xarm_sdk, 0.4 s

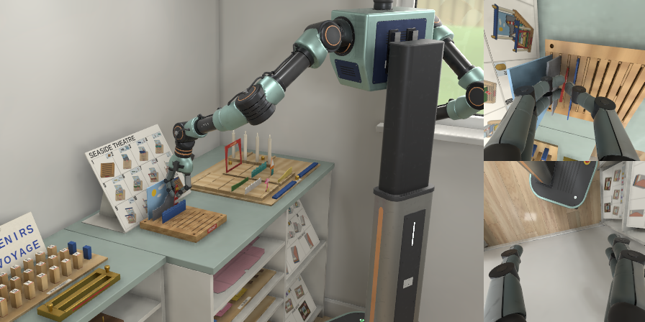R 94 -254 70, 0 0 -100, 94 34 0, 126, tips 0 -75 146, 12 74 147, -12 74 147. L 365 624 100, 17 11 -98, -84 -51 -20, 0, tips 0 8 145, 12 -7 146, -12 -8 146. Base. Camera -1395 1495 882, 79 -52 -32, -54 -84 0
right.set_servo_cartesian([94.1, -254.0, 69.9, 180.0, 0.0, 110.0])
right.set_gripper_position(850)
right.move_thumb(0.0, -74.9, 145.6)
right.move_index(11.5, 73.7, 146.7)
right.move_middle(-11.5, 73.7, 146.7)
left.set_servo_cartesian([365.4, 624.1, 100.3, -168.5, 0.2, -58.7])
left.set_gripper_position(0)
left.move_thumb(0.0, 7.8, 145.1)
left.move_index(11.5, -7.4, 146.3)
left.move_middle(-11.5, -7.8, 146.4)
base.move(0.0, 0.0, 0.0)

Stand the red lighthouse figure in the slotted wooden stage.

right.set_servo_cartesian([94.2, -254.1, 69.9, 180.0, 0.0, 110.0])
right.move_index(11.5, 73.6, 146.8)
right.move_middle(-11.5, 73.6, 146.8)
left.set_servo_cartesian([365.5, 623.5, 89.8, -168.5, 0.2, -58.7])
left.move_thumb(0.0, 2.5, 142.8)
left.move_index(11.5, -1.6, 144.0)
left.move_middle(-11.5, -3.5, 145.0)
